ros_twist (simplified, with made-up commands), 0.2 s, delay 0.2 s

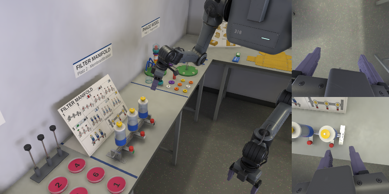R 391 -342 268, 18 -23 -95, -78 -63 1, 43. L 438 275 61, 0 0 -100, 0 -100 0, 94. Base. Camera 1116 437 904, -54 -63 -56, -76 65 0

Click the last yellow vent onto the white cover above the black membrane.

finished: true
